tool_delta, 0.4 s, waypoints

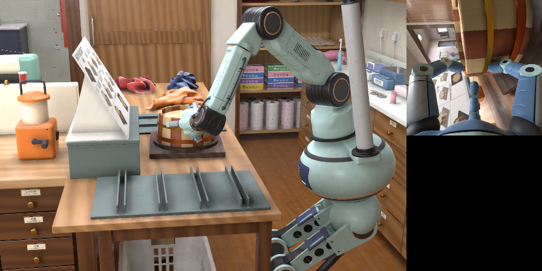R -69 514 1776, -36 28 89, -39 82 -42, 46, tips 0 -30 133, 28 20 133, -25 14 133. Base. Camera 633, 0 30 95, 100 0 0

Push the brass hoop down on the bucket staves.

R498495502501500500486t500500500i496494500m500500500 B500499500
